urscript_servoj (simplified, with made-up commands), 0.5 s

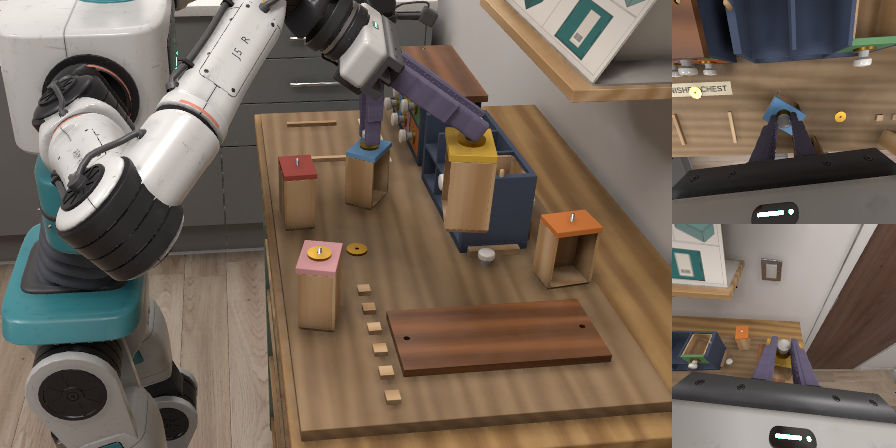R joints 119 78 -79 129 73 -87 -123, 482 -349 346, 81 -11 -57, -14 -99 -1, 24. L joints 101 23 -89 95 -79 95 -103, 448 68 142, 0 0 -100, 10 -100 0, 24. Torso joints 390. Base. Camera 209 -1181 724, 13 85 -51, 99 -14 2
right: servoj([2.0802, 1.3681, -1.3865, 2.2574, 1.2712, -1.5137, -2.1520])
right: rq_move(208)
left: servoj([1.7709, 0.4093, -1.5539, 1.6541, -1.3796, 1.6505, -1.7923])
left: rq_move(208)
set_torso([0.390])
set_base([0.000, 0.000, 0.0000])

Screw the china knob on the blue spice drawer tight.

right: servoj([2.0809, 1.3670, -1.3859, 2.2574, 1.2714, -1.5147, -2.1514])
right: rq_move(255)
left: servoj([1.7443, 0.4108, -1.5219, 1.6575, -1.4026, 1.6744, -2.2738])
left: rq_move(186)
set_base([0.000, 0.000, -0.0003])
